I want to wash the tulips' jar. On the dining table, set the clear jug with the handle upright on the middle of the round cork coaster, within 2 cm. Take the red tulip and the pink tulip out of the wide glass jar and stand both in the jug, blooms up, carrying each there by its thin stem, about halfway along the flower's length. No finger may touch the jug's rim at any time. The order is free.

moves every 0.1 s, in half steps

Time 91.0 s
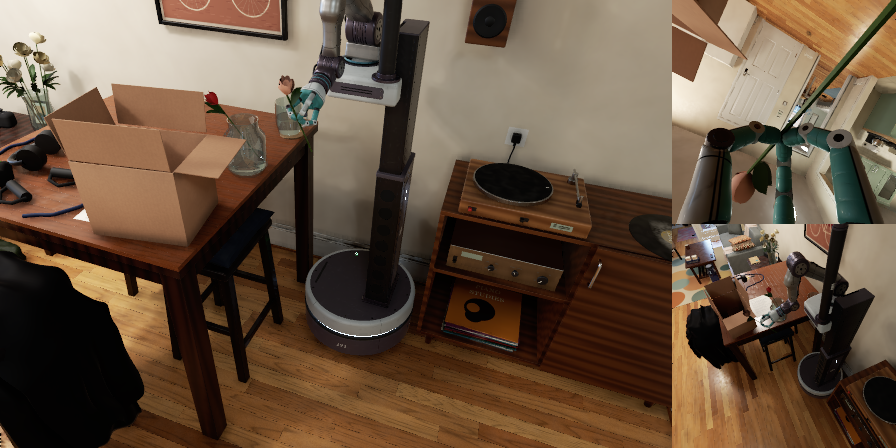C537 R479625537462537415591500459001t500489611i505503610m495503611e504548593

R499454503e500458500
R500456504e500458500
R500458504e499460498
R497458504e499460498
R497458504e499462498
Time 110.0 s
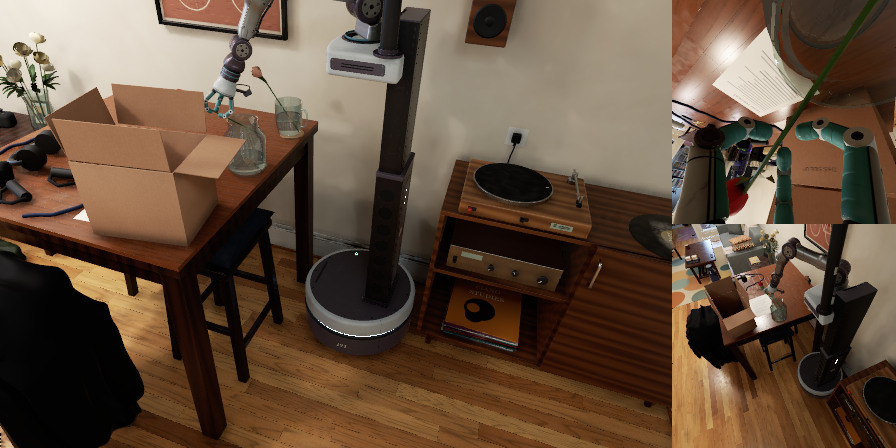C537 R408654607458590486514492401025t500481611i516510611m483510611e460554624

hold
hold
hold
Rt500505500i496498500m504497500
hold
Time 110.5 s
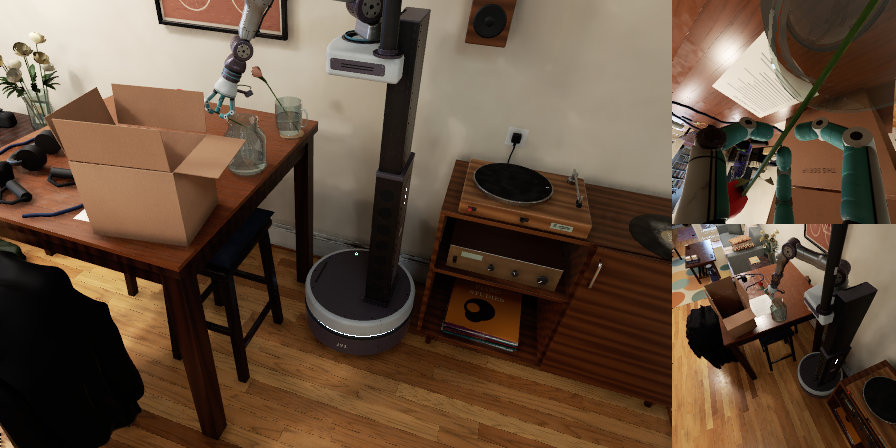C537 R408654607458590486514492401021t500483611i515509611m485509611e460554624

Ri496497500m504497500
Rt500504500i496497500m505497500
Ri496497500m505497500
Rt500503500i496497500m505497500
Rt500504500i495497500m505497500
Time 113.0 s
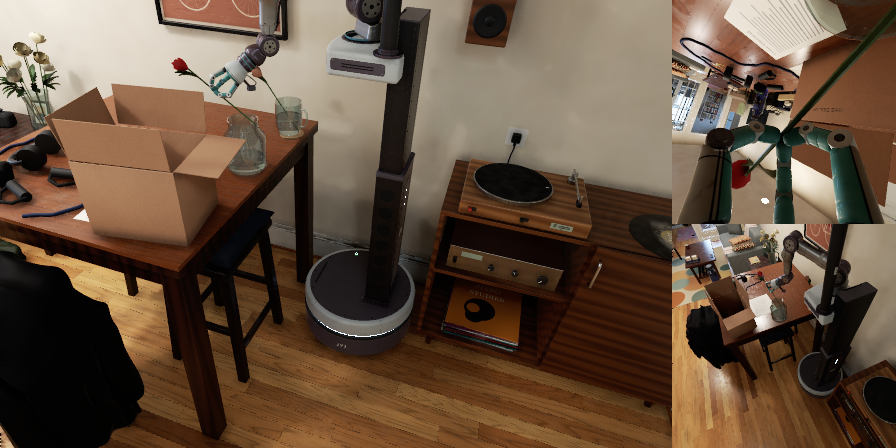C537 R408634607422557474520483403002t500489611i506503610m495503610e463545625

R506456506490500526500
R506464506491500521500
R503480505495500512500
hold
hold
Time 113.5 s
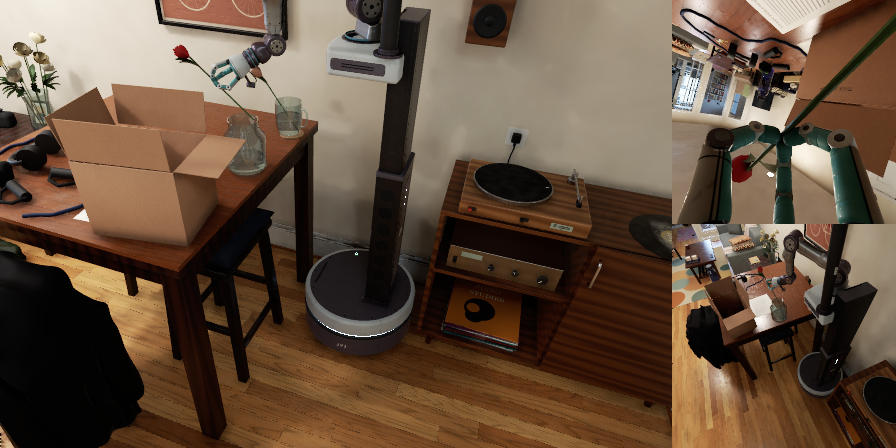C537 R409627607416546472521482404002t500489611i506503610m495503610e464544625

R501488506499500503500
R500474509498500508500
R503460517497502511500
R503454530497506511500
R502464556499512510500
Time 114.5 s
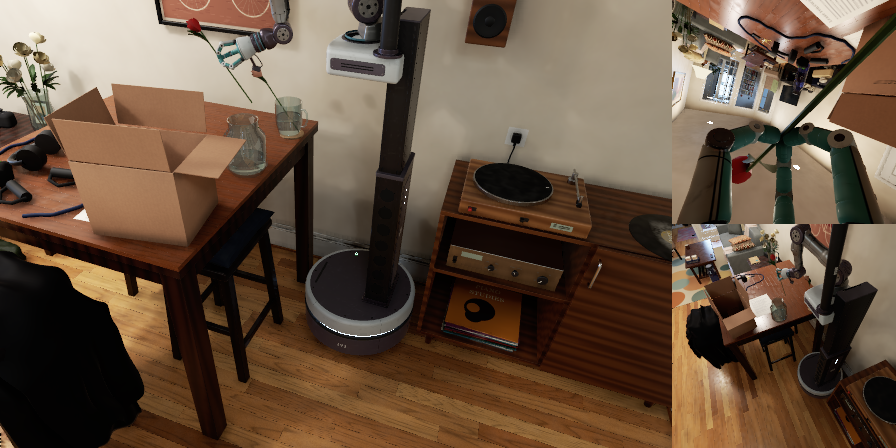C537 R410617635407537491502482402002t500489611i506503610m495503610e463539639

R507498599501524502500
R513498601501524502500
R519500599501524502500
R523502597501524502500
R526506595500524500500
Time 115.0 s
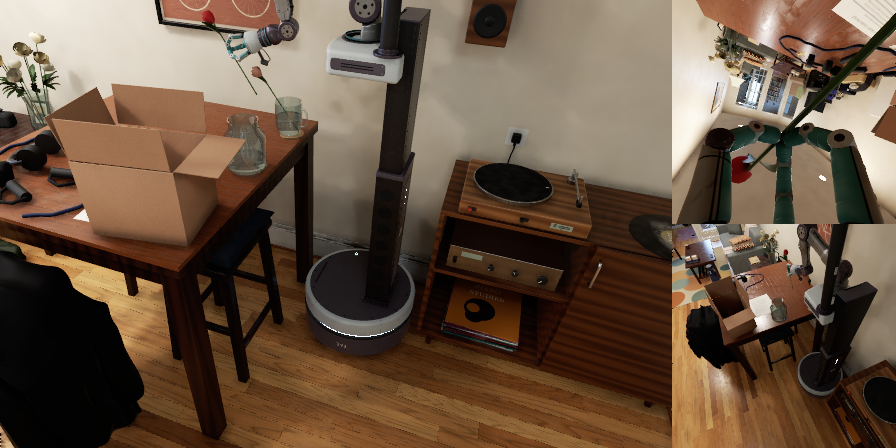C537 R414617660407536511482482403002t500489611i506503610m495503610e463540653

R529506594500524500500
R536508592501524502500
R540508592501524502500
R544510590500524500500
R546510586500524500500
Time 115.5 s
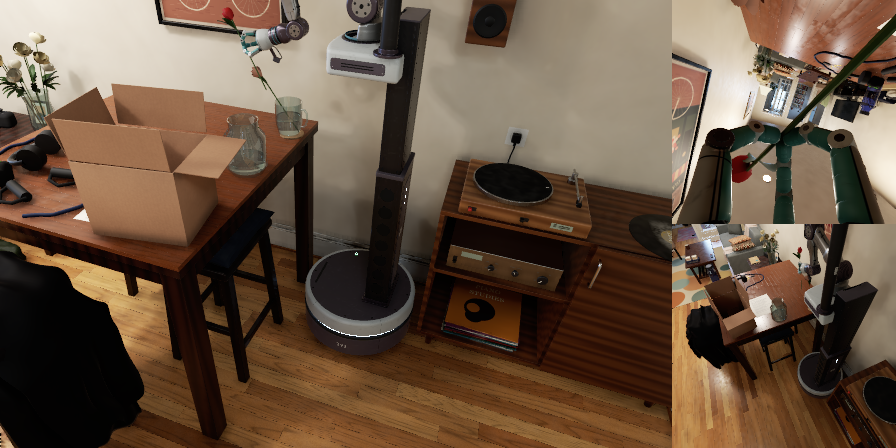C537 R423620683412536530462482409002t500489611i506503610m495503610e464543667

R547514584500524500500
R548516581500524500500
R551524570500522500500
R552534556500520500500
R548540537500516500500
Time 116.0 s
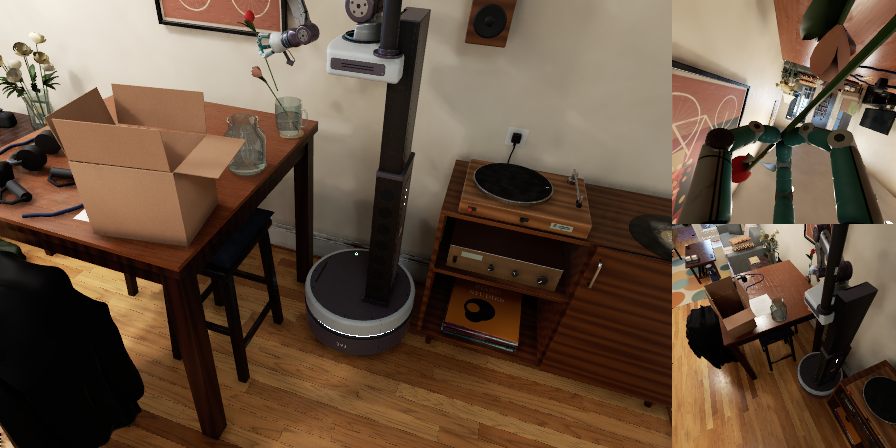C537 R436627700419536547445482418002t500489611i506503610m495503610e466550681

R543540524500512500500
R534534515501508502500
R524524510501506502500
R515512506
hold
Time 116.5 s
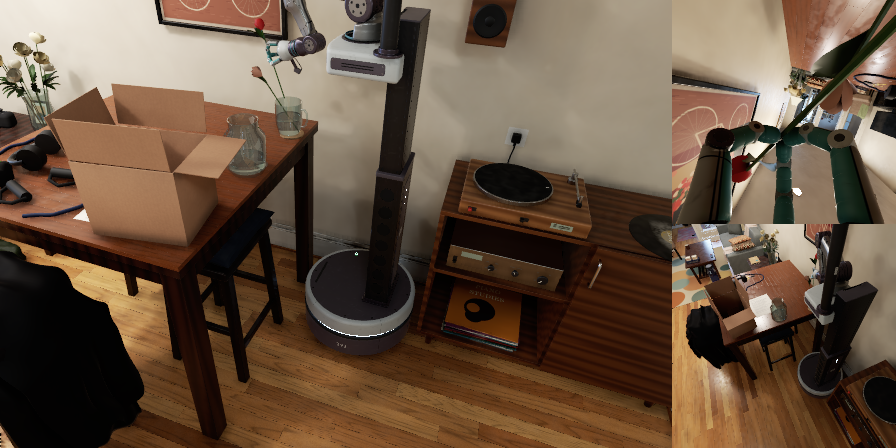C537 R442633702421535551441482421002t500489611i506503610m495503610e466561686

hold
hold
hold
hold
R504500500
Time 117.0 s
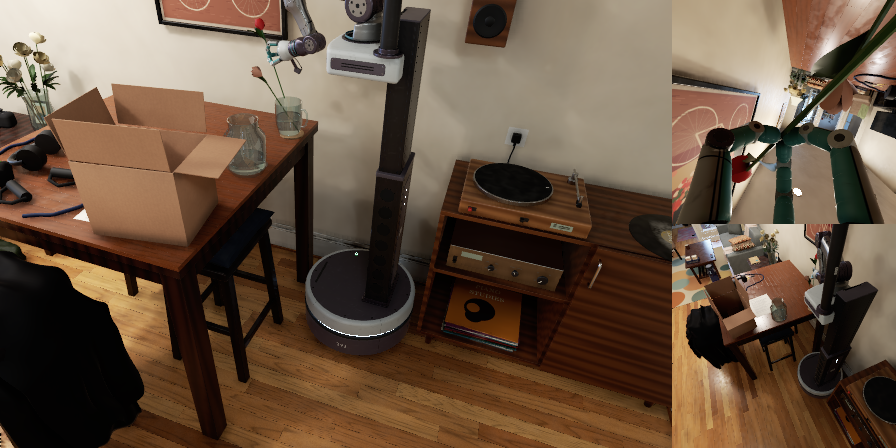C537 R442633702421535551441482421002t500489611i506503610m495503610e466561686

hold
hold
hold
R508514498499500498500
R515530494
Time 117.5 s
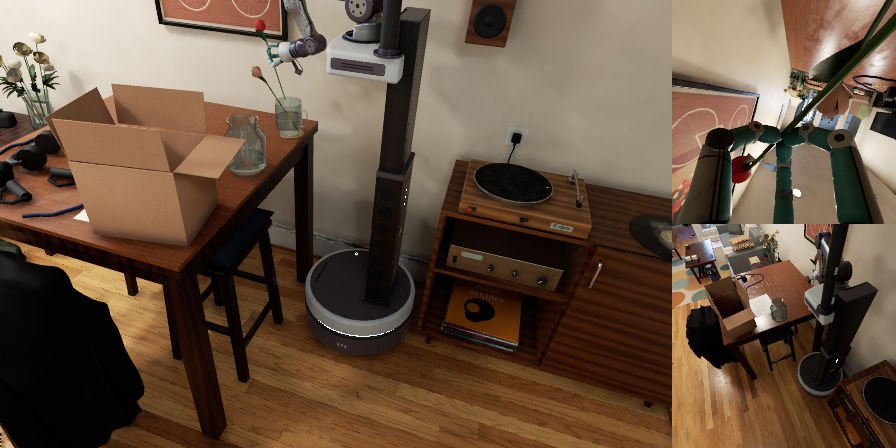C537 R443635702422536551441482421002t500489611i506503610m495503610e466563686

R522542490501500497500
R526550485500500496500
R526552485499500494500
R524550486
R523546487498500497500
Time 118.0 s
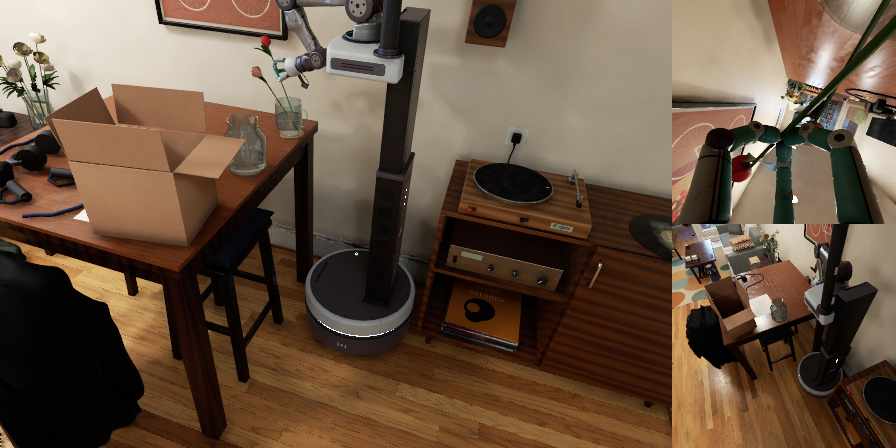C537 R449648698423539550441484421002t500489611i506503610m495503610e465578687

R520542487497500495500
R518536488497498495500
R517532490498500497500
R515530494498500497500
R513526495498500497500
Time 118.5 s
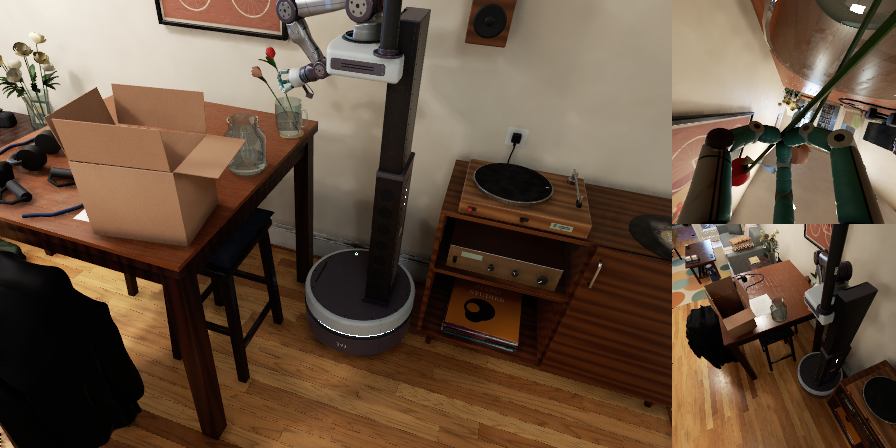C537 R453658695424543549440484421002t500489611i506503610m495503610e466588686

R512524493498500497500
R510522494
R510522494499500498500
R510520494
R508512498499500498500
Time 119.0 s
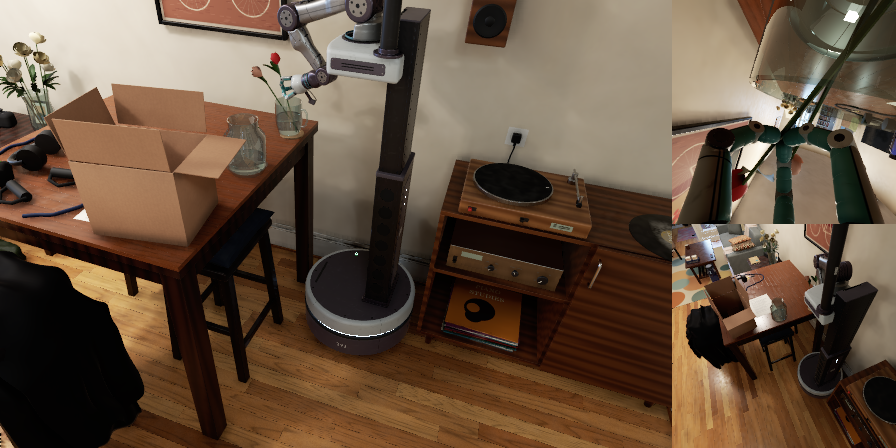C537 R455664693425544548440484421002t500489611i506503610m495503610e467594685

hold
hold
hold
Rt500503498i498499498m502499498
Rt500500499i502501499m497501500
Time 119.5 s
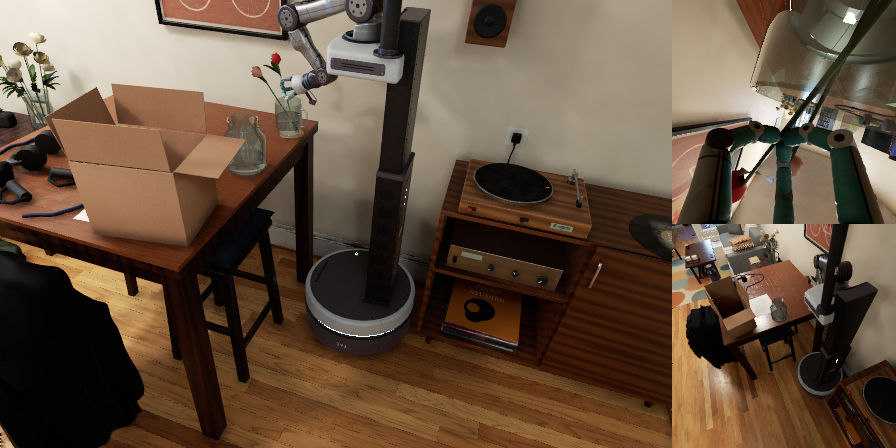C537 R455664693425545548440485421002t500489611i506503610m495503610e467594685

Rt500496500i507504501m492504501
Rt500495500i508505501m491505501
Rt500495500i507504501m492505501
Rm496502501
Rt500499500
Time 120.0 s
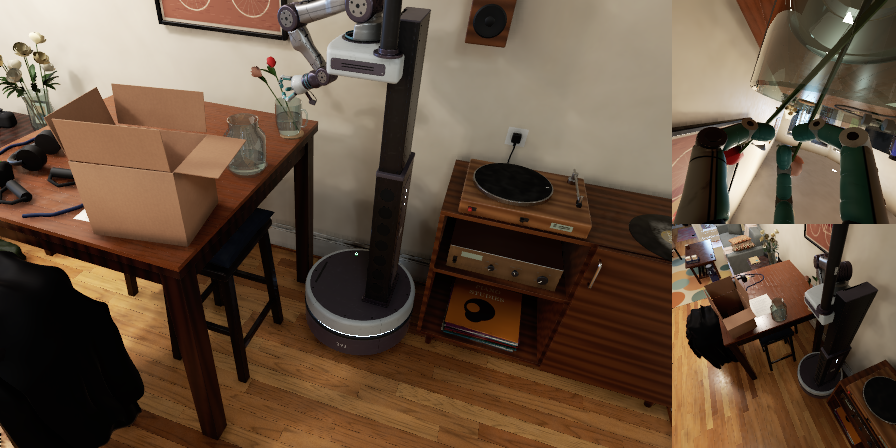C537 R455664693425545548440485421019t500483611i514508611m486508611e467594685

hold
hold
hold
R499486503498500497500
R497470504497500495500
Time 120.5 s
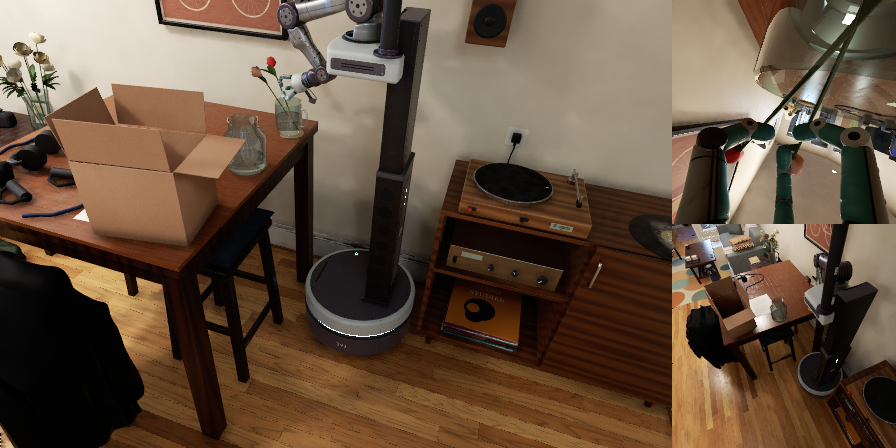C537 R455662693426547548440485421020t500483611i514508611m486508611e467593685

R493454504494500490500
R490440506490500487500t500497500i503502500m497502500
R483430510488500484500
R476428511487498477500t500495500i505503500m495503500
R473428513485498474500t500495500i505503500m495503500
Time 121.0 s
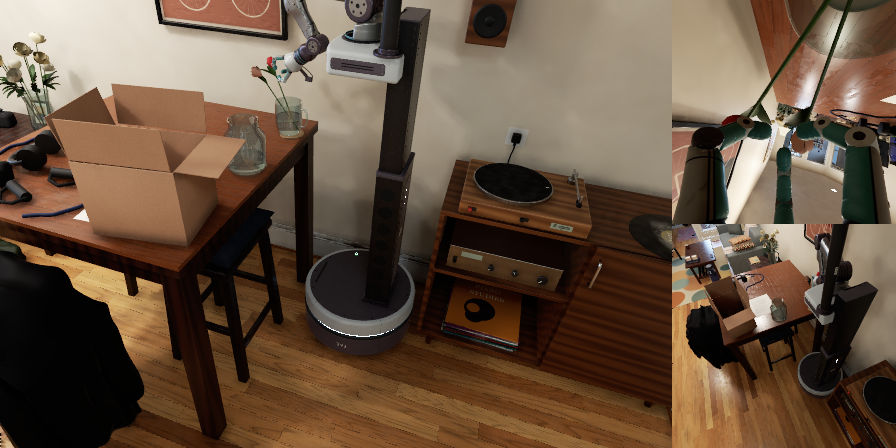C537 R450646695434562542439487422028t500479611i518510611m482510611e465564686

R475432512483498473500t500495500
R478438510483498473500t500493501i506503500m494504500
R485444506483498473500t500496500i504502500m496502500
R493452504482498471500t500493502i507504502m493504502
R497460502484500472500t500497500i503502500m497502500
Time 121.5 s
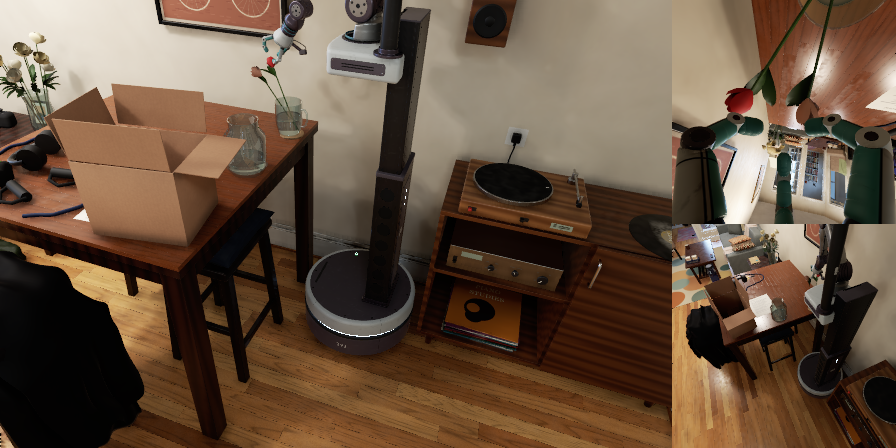C537 R446631697451582530437490423045t500470612i526515612m475515612e477530677

R497468502487500477500t500494503i506503503m494503503
R498478501490500483500i504502503
R500488500494500490500
hold
hold
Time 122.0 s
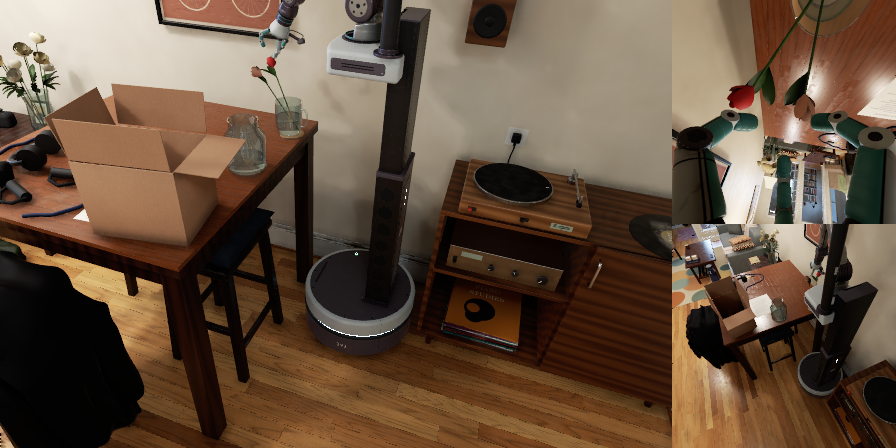C537 R446628696460588524436492424055t500466615i530517615m470517615e482522674

hold
hold
hold
hold
hold
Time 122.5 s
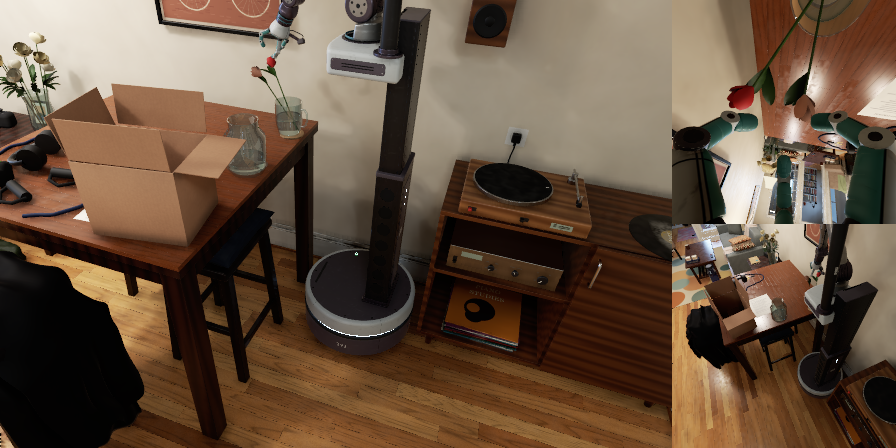C537 R446628696460588525436492424055t500466615i530517615m470517615e482523674

hold
hold
hold
hold
hold
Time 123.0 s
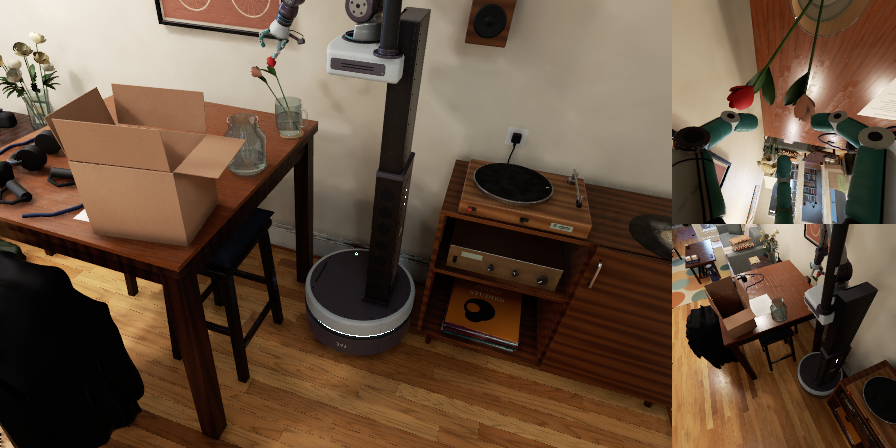C537 R446628696460588525436492424055t500466615i530517615m470517615e482523674

hold
hold
hold
hold
hold
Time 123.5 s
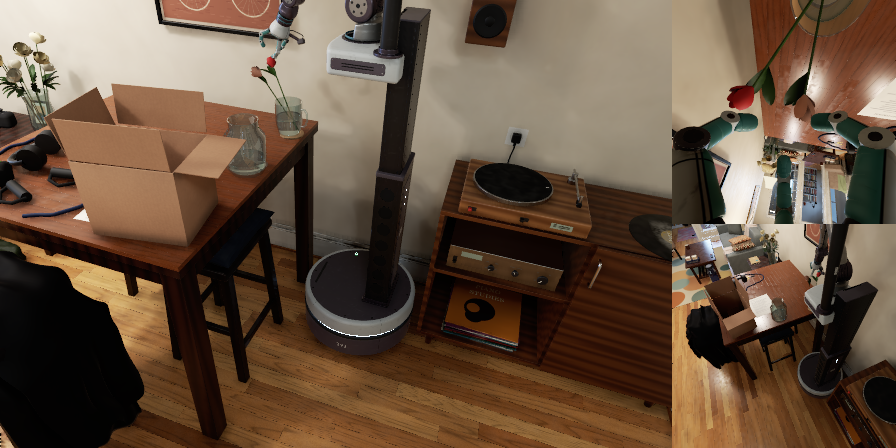C537 R446628696460588525436492424055t500466615i530517615m470517615e482523674

done
